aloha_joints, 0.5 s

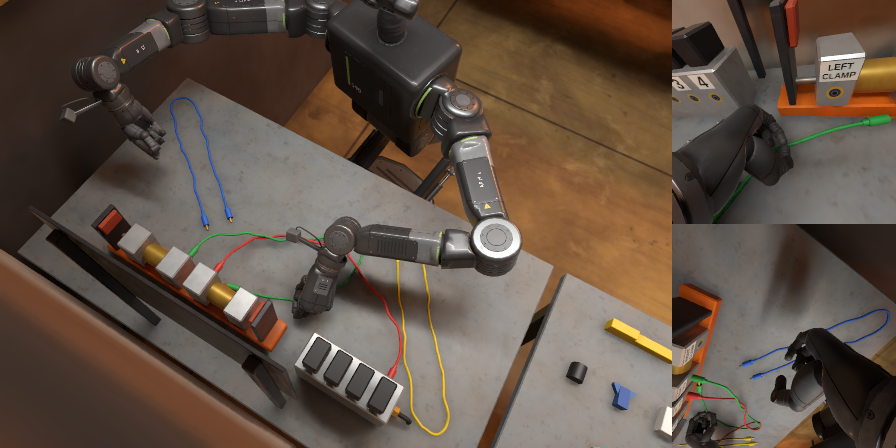R joints 100 39 -74 62 -72 101 -66, 588 -201 983, -11 87 -47, -2 -48 -88, 15, tips 18 26 106, 17 68 108, 6 43 74, -10 40 66, -21 39 60. L joints 103 56 -106 114 -137 67 -59, 570 241 847, 28 -32 -91, -76 -65 -1, 0, tips 18 -38 107, 19 -52 109, 7 -44 70, -10 -40 62, -21 -39 56. Torso joints 197. Base. Camera 748 528 1943, -32 -30 -90, -72 69 2
[1.796, 0.977, -1.846, 1.983, -2.396, 1.167, -1.033, 0.00, 0.018, -0.038, 0.107, 0.019, -0.052, 0.109, 0.007, -0.044, 0.070, -0.010, -0.040, 0.062, -0.021, -0.039, 0.056, 1.753, 0.679, -1.285, 1.078, -1.254, 1.770, -1.146, 0.15, 0.018, 0.026, 0.106, 0.017, 0.068, 0.108, 0.006, 0.043, 0.074, -0.010, 0.040, 0.066, -0.021, 0.039, 0.060, 0.197, 0.000, 0.000, 0.000]

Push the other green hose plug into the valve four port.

[1.814, 1.078, -1.841, 2.091, -2.398, 1.190, -1.047, 0.00, 0.019, -0.051, 0.099, 0.022, -0.039, 0.100, 0.007, -0.044, 0.064, -0.010, -0.041, 0.057, -0.021, -0.041, 0.052, 1.753, 0.679, -1.284, 1.079, -1.254, 1.770, -1.145, 0.15, 0.018, 0.026, 0.106, 0.017, 0.068, 0.108, 0.006, 0.044, 0.074, -0.010, 0.040, 0.066, -0.021, 0.039, 0.060, 0.197, 0.000, 0.000, 0.000]
